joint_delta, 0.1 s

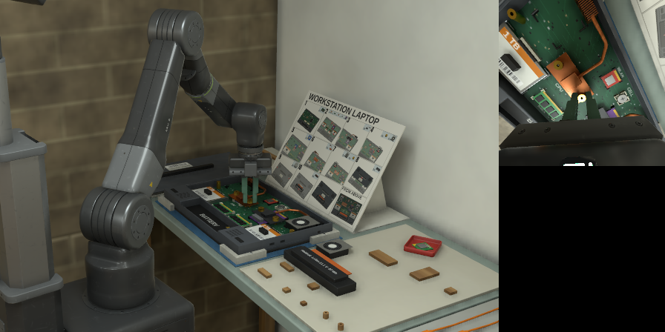R joints -27 44 83 0 53 153, 551 182 42, 0 0 -100, 82 -58 0, 14. Torso joints 480. Base. Camera -621 -1327 827, 58 74 -34, 79 -61 1

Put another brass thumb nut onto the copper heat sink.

R500501500500500511515 B500500500
